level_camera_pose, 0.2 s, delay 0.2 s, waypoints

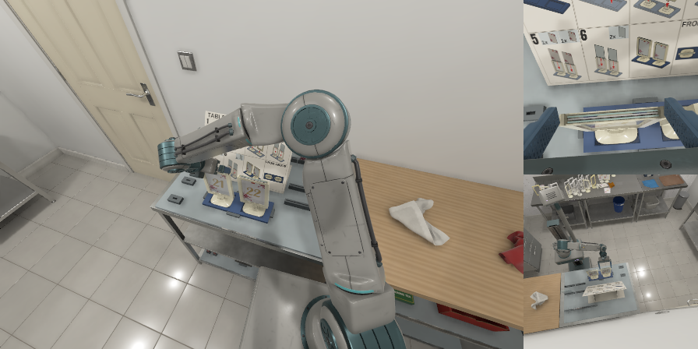R -177 510 481, 18 79 58, 95 0 -30, 110. Base. Camera 746, 0 75 66, 100 0 0
R456627370518579558595500470110 B500500500

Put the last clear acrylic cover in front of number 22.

R471622373518579559595500470110
